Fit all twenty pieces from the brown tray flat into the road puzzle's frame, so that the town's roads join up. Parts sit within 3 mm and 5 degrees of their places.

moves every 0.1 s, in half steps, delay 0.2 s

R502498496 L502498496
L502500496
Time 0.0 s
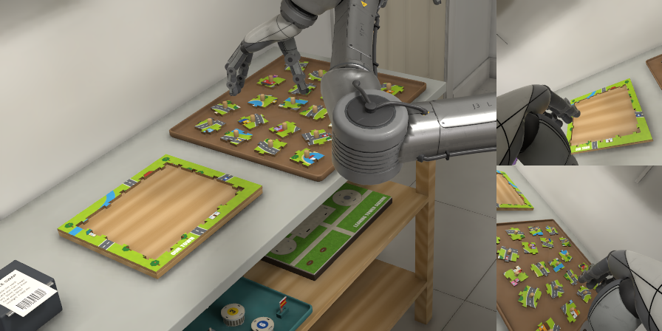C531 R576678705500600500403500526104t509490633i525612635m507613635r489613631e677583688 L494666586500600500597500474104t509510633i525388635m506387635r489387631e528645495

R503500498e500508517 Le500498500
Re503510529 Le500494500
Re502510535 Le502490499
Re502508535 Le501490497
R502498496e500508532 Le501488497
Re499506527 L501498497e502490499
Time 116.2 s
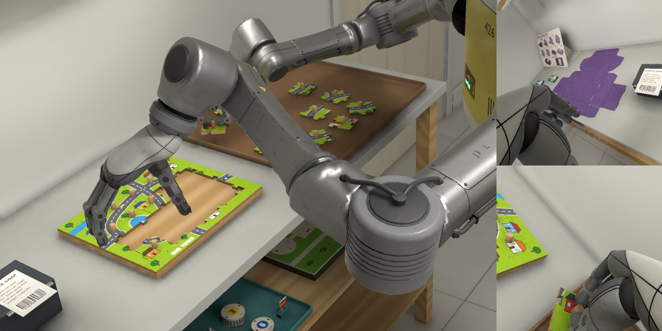C531 R457728668499600500405499530000t518539623i519563624m507547575r489545566e564689695 L446666489501600500594499535104t509510633i525388635m506387635r489387631e527641433

R458498398500530500500
R457498399502530499500
R457498399502528499500
R458500400500528500500e418510399
R461504405500530500500e426502400
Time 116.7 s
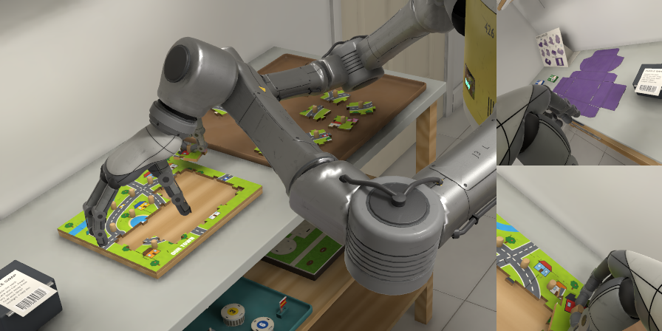C531 R444728641499600501417499556000t518539623i519563624m507547575r489545566e540701672 L446666489501600500594499535104t509510633i525388635m506387635r489387631e527641433

R471510430501526502500
R483518458501522502500
R495522482500514500500
R501518494500506500500
R501510502
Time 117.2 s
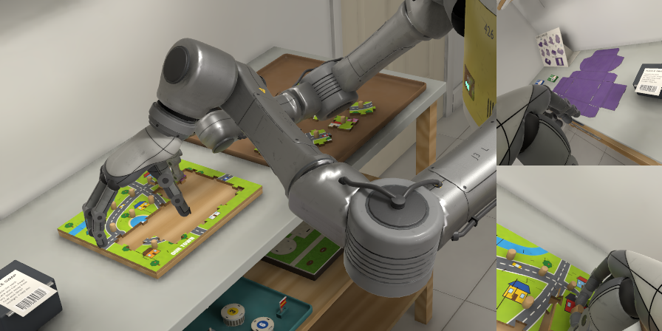C531 R435731620499600501434498575000t518539623i519563624m507547575r489545566e524703648 L446666488501600500594499535104t509510633i525388635m506387635r489387631e527641433

hold
hold
R503498501
hold
hold
hold
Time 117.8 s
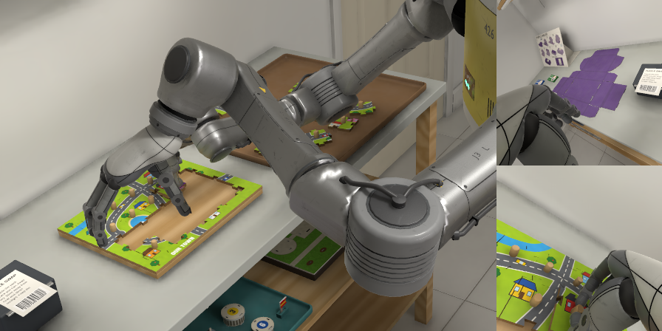C531 R435734619499600501436498577000t518539623i519563624m507547575r489545566e524704646 L446666489501600500594499535104t509510633i525388635m506387635r489387631e527641433

hold
hold
R502498503
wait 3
R504500499
R506502498501500497500
R503502498
R502502499
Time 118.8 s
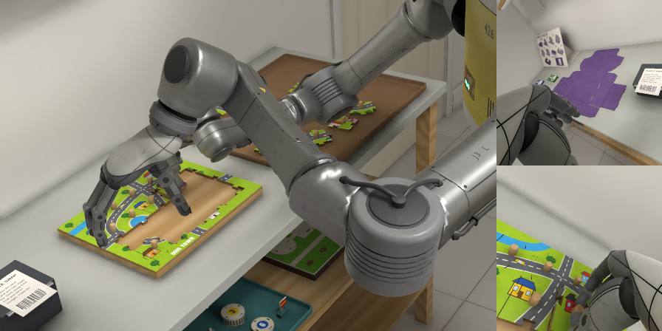C531 R435734619499600501436498577000t518539623i519563624m507547575r489545566e525704647 L446666489501600500594499535104t509510633i525388635m506387635r489387631e527641433

R503504501
R501506502
R501504502
hold
hold
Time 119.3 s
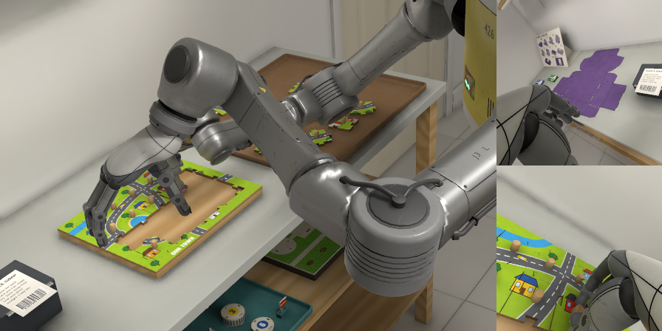C531 R435736619500600502436499577000t518539623i519563624m507547575r489545566e525705646 L446666489501600500594499535104t509510633i525388635m506387635r489387631e527641433

hold
R503502501t500502499i500498499
R503504501t500499500i500499500
Ri500501500
R500500500
Rt500499500i500501500
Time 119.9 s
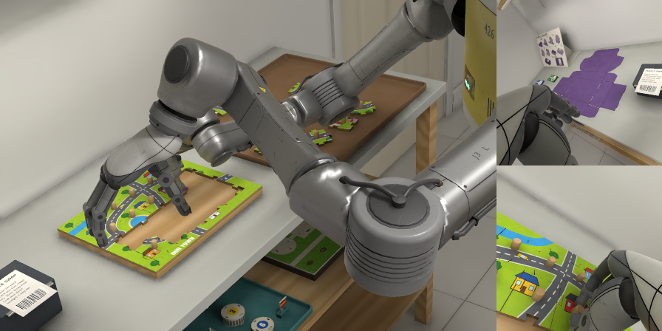C531 R435737619500600502436499577000t518539623i519564624m507547575r489545566e525705646 L446666489501600500594499535104t509510633i525388635m506387635r489387631e527641433

R503496501i500502500
R503482501500502500500t499495500i499505500
R508466504500506500500t499492499i499507499m500500503r500499503
R528464519500510500500t499493499i499506499m500500504r500499504
R551472535500514500500m499500504r500499504
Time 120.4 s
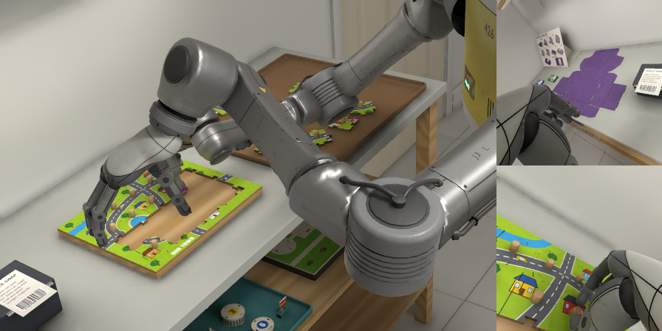C531 R435735619500600501436499577005t517536623i519567624m507547575r489545566e525705646 L446666489501600500594499535104t509510633i525388635m506387635r489387631e527641433

R571484550500516500500i500501500e542518539
R583494560500514500500r500500502e553520546
R571498550500512500500m500500501e555534516
R558498538499510498500e560566439
R553502534501510497500e556570413
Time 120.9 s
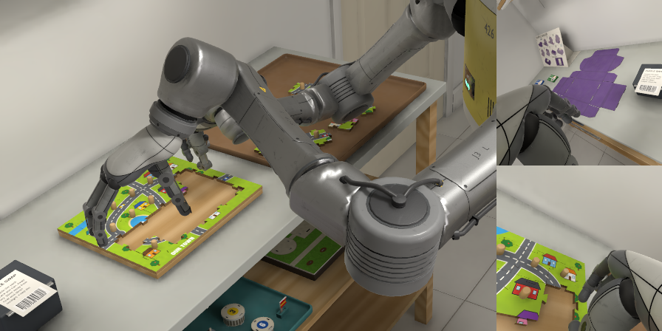C531 R451729631499600501447499585014t516529622i518573624m506547579r489543571e533708654 L446666489501600500594499535104t509510633i525388635m506387635r489387631e527641433

R561506538502512496500e556554430
R574504551503512498500e561546443
R588502563502514499500e569542452
R594502566502516499500e568534465
R593500564502518499500e565526477
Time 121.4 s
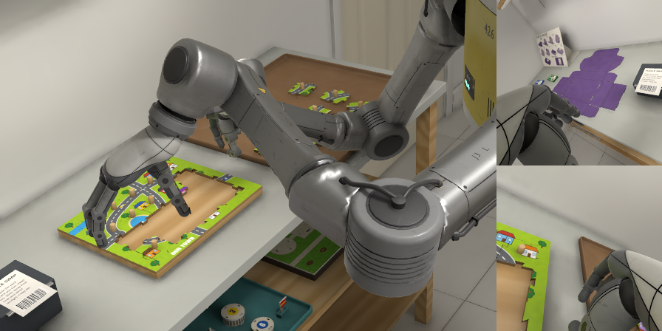C531 R466729641500600500454500589014t516529622i518573624m507546580r489544571e550724639 L446666488501600500594499535104t509510633i525388635m506387635r489387631e527641433

R592500563502518499500e560520485
R590502564502516499500e560518492
R590502564502516499500e560514500
R593500564502516499500e561510507
R593500564502516499500e561506511
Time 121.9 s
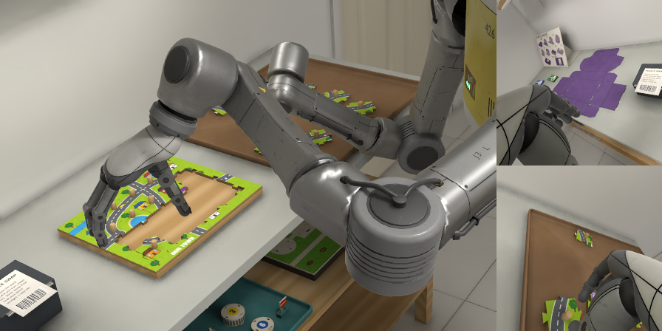C531 R490730658499600499468500595014t516529622i518573624m507546580r489544571e569731633 L446666489501600500594499535104t509510633i525388635m506387635r489387631e527641433

R593500564501516497500
R590500564501516497500
R590500564502516499500
R590500564502516499500e566496518
R593500564502516499500e566494518
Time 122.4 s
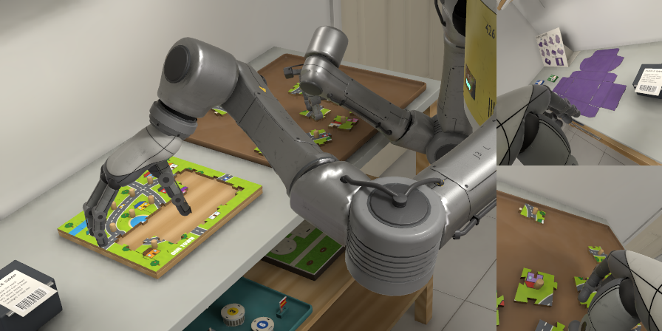C531 R517730677499600499484501599014t516529622i518573624m507546580r489544571e587733636 L446666489501600500594499535104t509510633i525388635m506387635r489387631e527641433

R593500564502516499500e563492514
R584502558500516500500e557492509
R566508547500514500500
R547516533502510499500
R527520518502506499500
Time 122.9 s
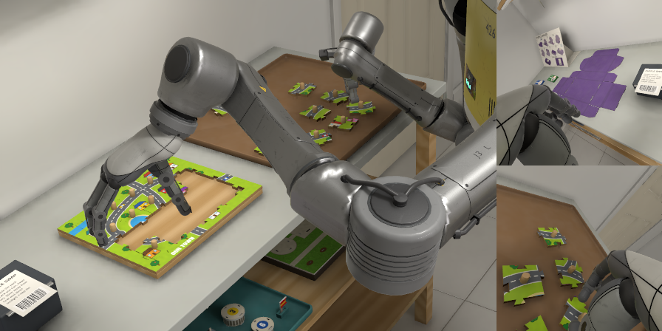C531 R541731694499600499499501600014t516529622i518573624m507546580r489544571e605731639 L446666489501600500594499535104t509510633i525388635m506387635r489387631e527641433

R512520506502504499500
hold
hold
hold
hold
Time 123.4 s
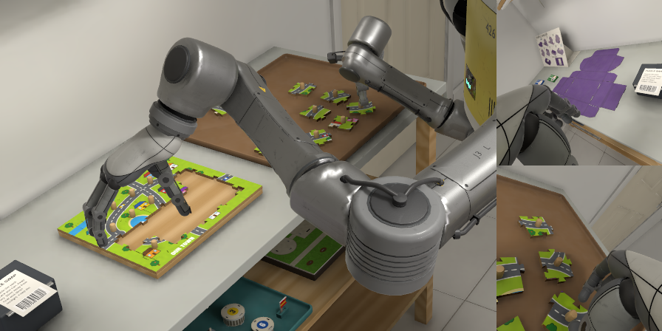C531 R546735697500600500503500600014t516529622i518573624m507546580r489544571e611731637 L446666489501600500594499535104t509510633i525388635m506387635r489387631e527641433

hold
hold
R500500500
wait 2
R504508499t500501500i500499500
R504518499t500504500i500495500
R504520499t501505500
R502514499t501505500i501495500
R502508499t501505500i501495500
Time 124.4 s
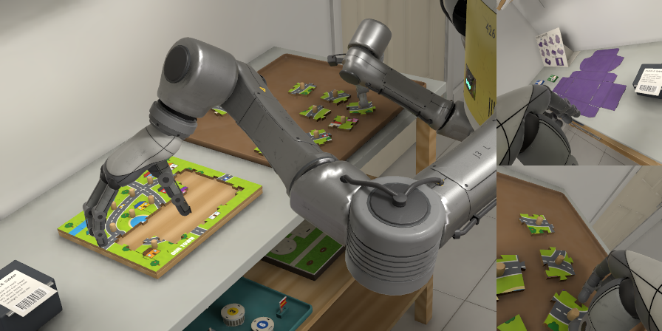C531 R546737697500600500503500600012t516530622i518571624m507546580r489544571e612731636 L446666489501600500594499535104t509510633i525388635m506387635r489387631e527641433

Rt501505500i501495500
Rt501504500i500495500
Rt501505500i500495500
Rt500501500i500498499
R503496501500498500500t500502499i500497498m500501498r500500498
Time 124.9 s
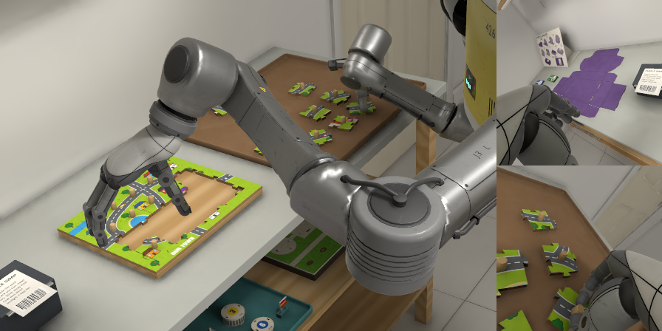C531 R546739697500600500503500600002t518538622i519565624m507546580r489544571e613731634 L446666489501600500594499535104t509510633i525388635m506387635r489387631e527641433

R503486501500490500500m500500497r500500497
R500472500500480500500t500504499i500496499m500500497r500500497
R492460496501466502500i501496499m500500497r500500497e522486536
R481454486501456502500e521484544
R457464469498450501500m500500498r500501498e503490539
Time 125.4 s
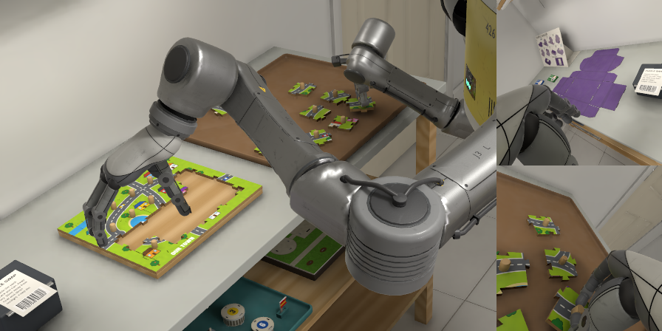C531 R546735697500600500492500600000t518539622i519563624m507547577r489544568e614730636 L446666489501600500594499535104t509510633i525388635m506387635r489387631e527641433

R433480456498450501500e483496531
R421490450500450500500e475498527
R419496446500448500500e472498527
R419498446499448503500e469498529
R419498446498450504500e466498531
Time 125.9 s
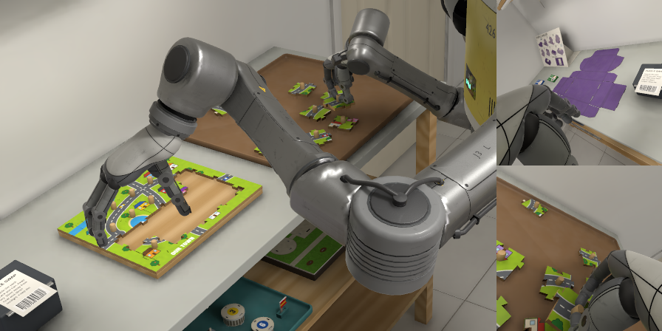C531 R530729687501600501448500585000t518539622i519563624m507547574r489545566e614727646 L446666489501600500594499535104t509510633i525388635m506387635r489387631e527641433

R422498447497450502500
R420498448498450501500
R419498446499448503500
R419498446499448503500
R419498446499450503500
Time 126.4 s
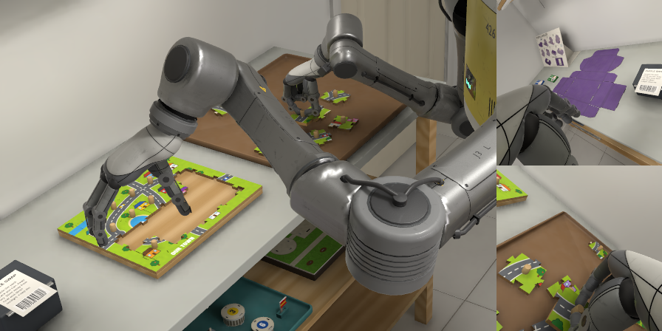C531 R508729673500600501414500552000t518539622i519563624m507547574r489545566e604726655 L446666489501600500594499535104t509510633i525388635m506387635r489387631e527641433

R419496446497450502500
R420496448497450502500
R420496448499448503500
R419498446499450503500
R419498446497450502500
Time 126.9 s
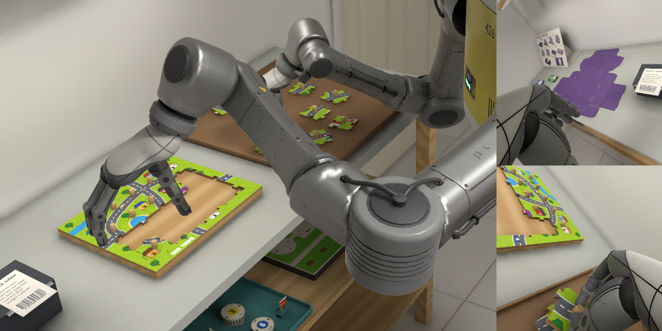C531 R486729658500600501400500506000t518539622i519563624m507547574r489545566e588723664 L446666489501600500594499535104t509510633i525388635m506387635r489387631e527641433

R422496447497450502500
R420494448498450504500
R419496446499448503500
R419498446498450501500e405466496
R419498446497450502500e402466485
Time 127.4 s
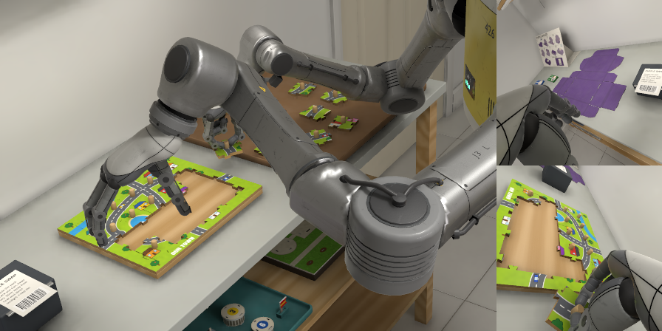C531 R463729644499600500409499459000t518539622i519563624m507547574r489545566e566715671 L446666489501600500594499535104t509510633i525388635m506387635r489387631e527641433

R424500450498450504500
R442508462499454503500
R463516475499462503500
R482518488498476501500
R495516496498488501500
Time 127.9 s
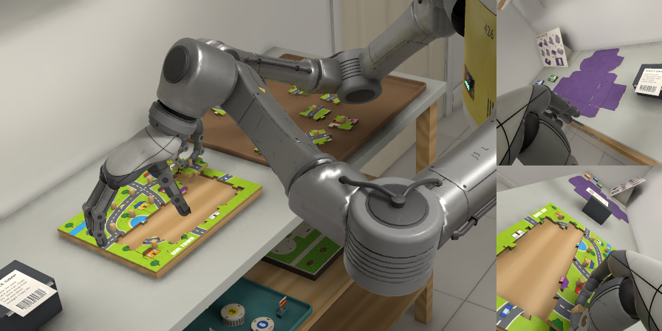C531 R444731632499600500436499423000t518539622i519563624m507547574r489545566e542705669 L446666489501600500594499535104t509510633i525388635m506387635r489387631e527641433

R502510499
hold
hold
hold
hold
hold
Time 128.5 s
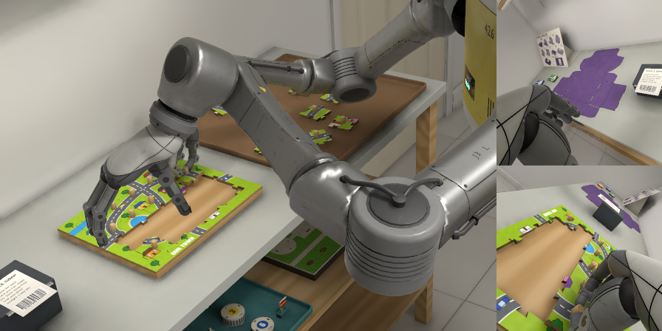C531 R443734631499600499443498418000t518539622i519563624m507547574r489545566e539704668 L446666489501600500594499535104t509510633i525388635m506387635r489387631e527641433

hold
R503496498
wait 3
R500500500500498500500
R500502500
hold
R503502501
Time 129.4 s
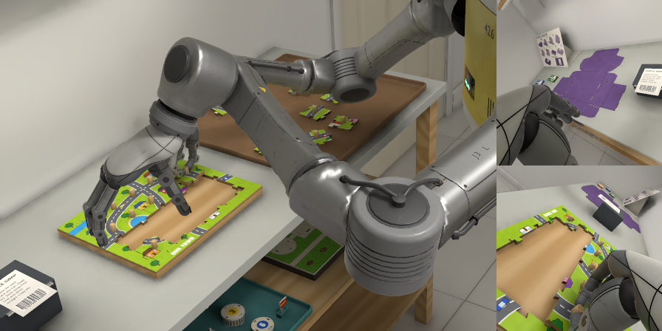C531 R443734630499600499444498418000t518539622i519563624m507547574r489545566e539704668 L446666489501600500594499535104t509510633i525388635m506387635r489387631e527641433

R503504501
R502506499
R502504499
hold
hold
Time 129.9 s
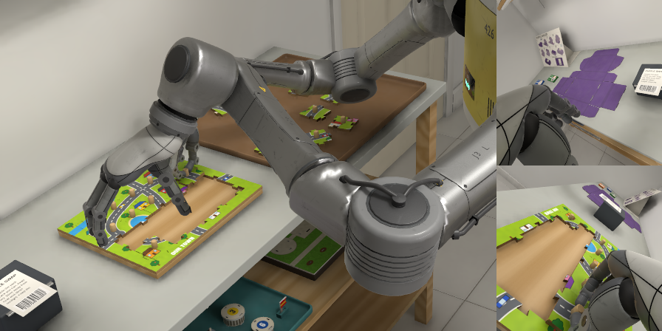C531 R443736630499600499444498417000t518539622i519563624m507547574r489545566e539704667 L446666489501600500594499535104t509510633i525388635m506387635r489387631e527641433

R502498499495500503500
R501498497493500505500
hold
R502500499498500501500
R503500501
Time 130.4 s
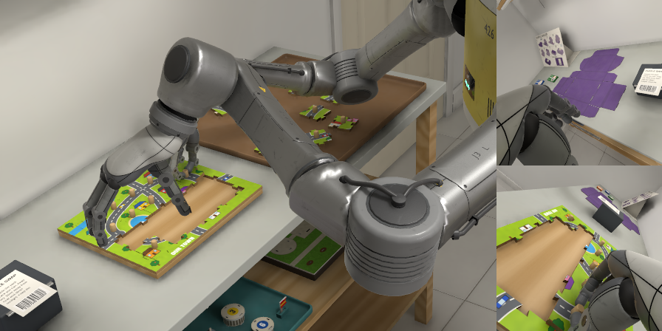C531 R442736630497600497444496417000t518539622i519563625m507547574r489545566e540705667 L446666489501600500594499535104t509510633i525388635m506387635r489387631e527641433

hold
R504498502
hold
hold
hold
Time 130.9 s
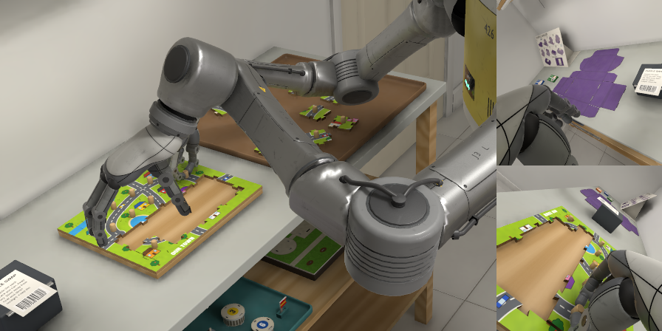C531 R443736630497600496444495417000t518539622i519563625m507547574r489545566e540705667 L446666489501600500594499535104t509510633i525388635m506387635r489387631e527641433

R502500499t500502500i500498499
R502502499t500500499i500499500
Rt500499500i500501500
R503500501
Rt500499500i500501500
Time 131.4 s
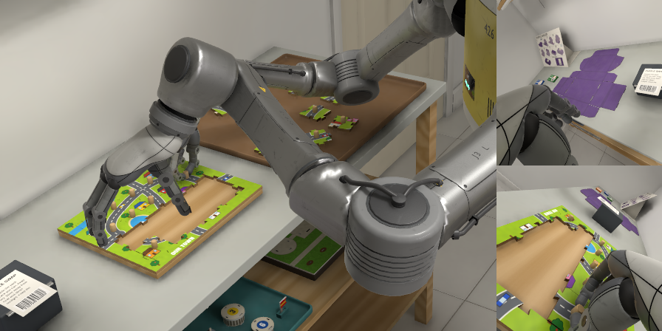C531 R443737630497600496444494417001t518538622i519564625m507547574r489545566e540705667 L446666489501600500594499535104t509510633i525388635m506387635r489387631e527641433

R503496501t500498500i500502500
R503482501500508500500t499495500i499506500
R507466503500518500500t499492500i499508499m500500503r500499503
R525464519500530500500m500500504r500499504
R546470539502540499500m500500504r500499504
R567484558502546499500i499500500m500500503e576530515
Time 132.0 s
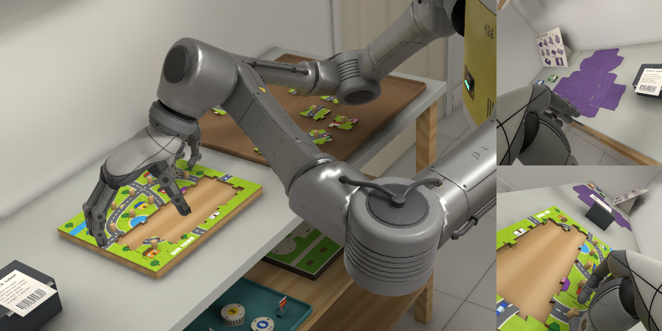C531 R444733631496600496436495423011t517532622i518572624m507547576r489544568e542706668 L446666489501600500594499535104t509510633i525388635m506387635r489387631e527641433

R581494568502546499500i500499500e591534512
R586500572502546499500r500500501
R584500573501546497500
R584500573501546497500
R586502572501546497500
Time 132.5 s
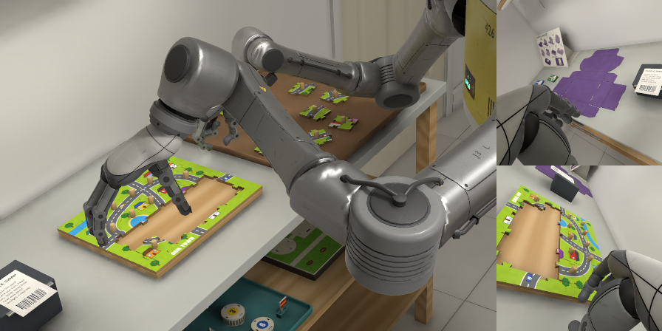C531 R461730646496600498412495453014t516529622i518572624m507547580r489543571e564713673 L446666489501600500594499535104t509510633i525388635m506387635r489387631e527641433

R586502572501546497500e582520489
R584500573502546496500e576518484
R584500573502546496500
R584500573501546497500
R584502573501546497500
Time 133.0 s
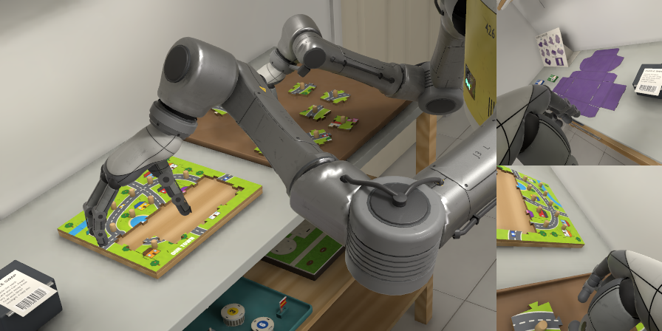C531 R486730668497600500400497499014t516529622i518572624m507547580r489543571e589718672 L446666489501600500594499535104t509510633i525388635m506387635r489387631e527641433

R587502573499546496500
R587502573499546496500
R583502571501546497500
R568508560502542496500
R551514542502536496500
